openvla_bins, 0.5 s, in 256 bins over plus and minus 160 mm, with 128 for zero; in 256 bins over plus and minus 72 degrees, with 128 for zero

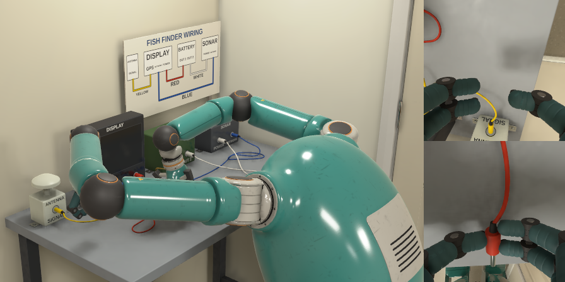R -67 199 1843, 26 88 40, 42 -47 78, 9, tips 0 -15 129, 12 11 130, -12 11 131. L -322 186 1689, -5 81 58, -64 42 -64, 27, tips 0 22 129, 12 -22 131, -12 -22 131. Base. Camera 869, 1 -94 -35

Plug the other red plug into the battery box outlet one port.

128 122 135 127 101 119 0 128 135 123 128 122 125 128 122 125 128 128 128 128 128 128 55 128 128 128 128 128 128 128 128 128 128 128 128
